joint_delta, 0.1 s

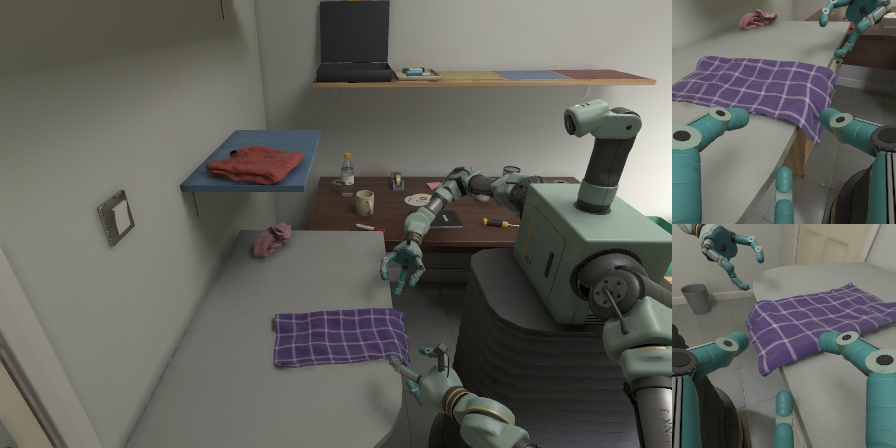R joints 44 73 -72 125 -52 20 -142, 400 -149 846, 31 89 -33, 79 -43 -42, 74, tips 0 -45 147, 38 22 147, -39 23 147. L joints 30 71 -60 131 -103 13 -91, 397 141 835, 44 -83 -34, -73 -55 40, 74, tips 0 45 146, 39 -22 146, -39 -22 146. Torso joints 265. Base. Camera 521 768 1543, 5 -88 -48, -100 -5 -2

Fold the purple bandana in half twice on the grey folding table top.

R318494635482637516301501t500500500i500500500m500500500 L380476583467798476163501t500500500i500500500m499500500 B500500500
